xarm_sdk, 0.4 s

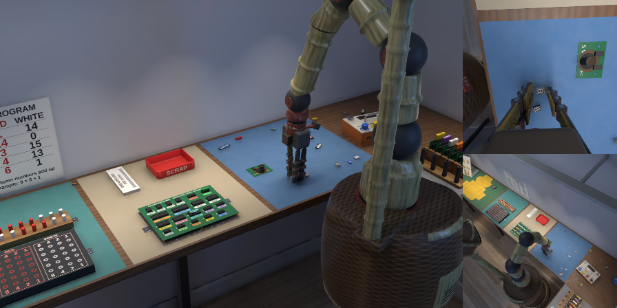R 416 -73 25, 0 0 -100, 97 -26 0, 31. Base. Camera -520 1213 990, 60 -63 -49, -73 -69 -1
arm.set_servo_cartesian([415.6, -73.3, 25.2, -179.9, 0.0, 75.1])
arm.set_gripper_position(200)
base.move(0.0, 0.0, 0.0)

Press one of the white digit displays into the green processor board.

arm.set_servo_cartesian([415.7, -73.2, 25.0, -179.9, 0.0, 75.1])
arm.set_gripper_position(0)
